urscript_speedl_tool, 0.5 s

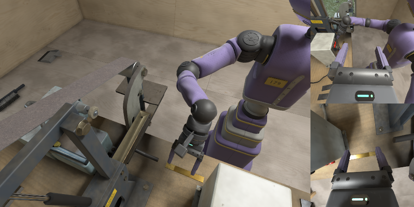R 66 518 184, -29 81 -50, -89 -4 46, 63. L 475 280 186, -84 15 53, 54 4 84, 68. Camera 649, -2 78 63, 100 3 0

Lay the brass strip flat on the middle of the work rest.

speedl(in_tool([-0.018, -0.018, 0.013, 0.43, -0.04, -0.59]), a=5) # right
rq_move(19) # right
speedl(in_tool([0.000, 0.000, -0.001, 0.00, 0.00, 0.00]), a=5) # left
rq_move(0) # left
